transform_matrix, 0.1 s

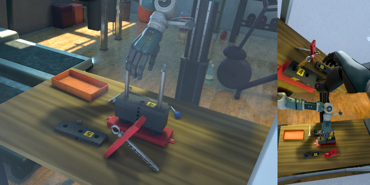R 478 -51 1045, -1 -10 -100, 100 -8 0, 66, tips 15 6 125, 21 87 126, 4 88 126, -12 88 121, -28 90 109. Base. Camera 1184 241 1395, -80 -35 -49, -44 90 7
matrix: 0.079 0.997 -0.011 0.478 0.992 -0.080 -0.097 -0.051 -0.098 -0.004 -0.995 1.045; gripper: 0.066; thumb: 0.015 0.006 0.125; index: 0.021 0.087 0.126; middle: 0.004 0.088 0.126; ring: -0.012 0.088 0.121; little: -0.028 0.090 0.109
base: 0.000 0.000 0.000

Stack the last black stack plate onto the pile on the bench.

matrix: 0.079 0.997 -0.009 0.478 0.992 -0.080 -0.096 -0.051 -0.096 -0.001 -0.995 0.994; thumb: 0.014 0.006 0.125
